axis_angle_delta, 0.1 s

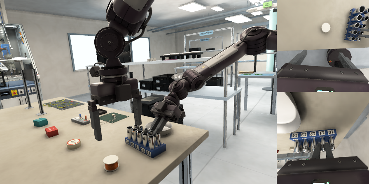R 555 208 859, -2 77 -64, -100 -2 1, 15. L 472 398 966, 0 0 -100, 0 -100 0, 110. Camera 112 608 1133, 77 -60 -19, -62 -78 -8

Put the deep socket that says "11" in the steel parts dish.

right position: 0.0 0.0 0.8; rotation: 0.01 -0.74 -0.68 0.1; gripper: 0.0
left position: 0.0 0.0 0.0; rotation: 0.72 -0.70 0.02 0.1
